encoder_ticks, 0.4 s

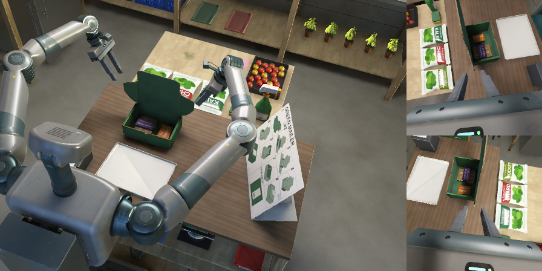R joints 96 29 -91 56 117 -83 -64, 775 -180 225, -1 44 -90, 100 1 -1, 40. L joints 101 31 -103 55 126 -81 -73, 770 215 231, -3 -44 -90, -100 6 0, 41. Torso joints 721. Base. Camera -430 -503 1529, 61 15 -78, 32 -95 7
3137,2378,1012,2686,3375,1108,1320,40,3196,2396,880,2669,3487,1125,1221,41,721,0,0,2048

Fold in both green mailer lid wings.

3086,2369,1009,2722,3346,1177,1336,22,3140,2354,874,2641,3484,1166,1161,22,721,0,0,2048
